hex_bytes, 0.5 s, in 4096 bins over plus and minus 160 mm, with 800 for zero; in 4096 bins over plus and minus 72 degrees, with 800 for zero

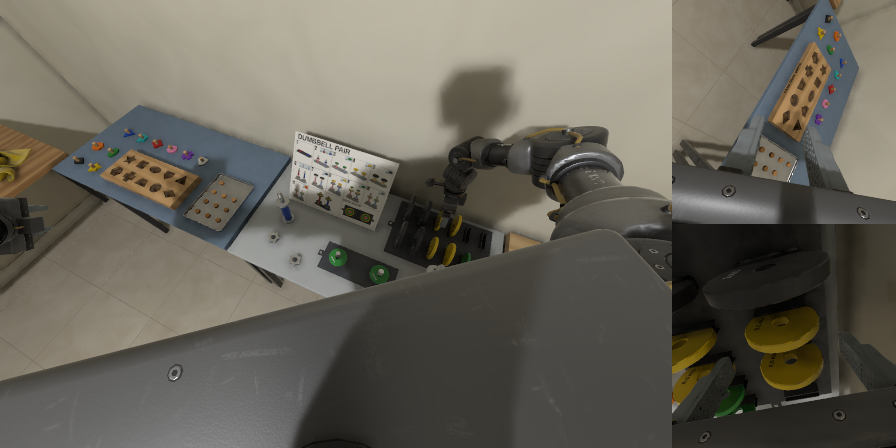R 431 753 453, 20 98 -9, 40 0 92, 106. L -708 468 264, -43 71 56, 6 -60 80, 40. Base. Head -14 62. Camera 860, 0 88 47, 100 0 0

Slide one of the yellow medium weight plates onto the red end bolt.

87A8009A07FF819817089800800800800800800A2D800800800800800
